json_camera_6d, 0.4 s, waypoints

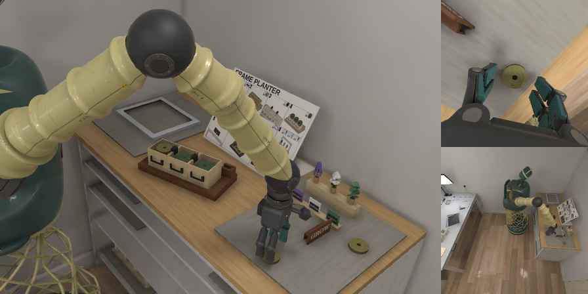R 140 264 1217, -5 85 53, -49 44 -75, 75. Base. Camera 915, 4 -85 -53
{"arm": {"position": [0.140, 0.264, 1.217], "rotation": [0.869, 0.299, -0.395, -0.493, 0.440, -0.751], "gripper": 0.075}, "base": [0.000, 0.000, 0.000]}

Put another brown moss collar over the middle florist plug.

{"arm": {"position": [0.138, 0.286, 1.230], "rotation": [0.873, 0.288, -0.393, -0.485, 0.441, -0.755], "gripper": 0.075}, "base": [0.000, 0.000, 0.000]}
